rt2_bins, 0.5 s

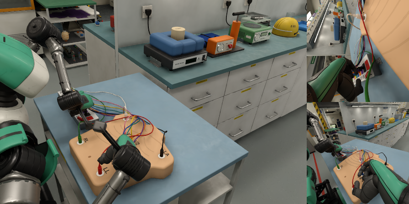R 310 -287 996, -34 60 -72, 87 50 0, 6, tips 18 32 107, 18 62 108, 7 43 74, -10 41 66, -21 39 59. L 358 73 915, -19 63 -75, -95 -30 -1, 5, tips 17 -32 106, 18 -62 108, 6 -43 74, -10 -40 66, -21 -39 60. Base. Camera 95 -792 1523, 51 68 -53, 82 -57 5

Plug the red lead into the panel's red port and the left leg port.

0 128 128 128 128 128 128 240 128 128 128 128 128 128 128 128 128 128 128 128 128 128 128 129 127 116 129 128 127 249 128 125 127 129 131 127 128 128 128 128 128 128 128 128 127 128 128 128
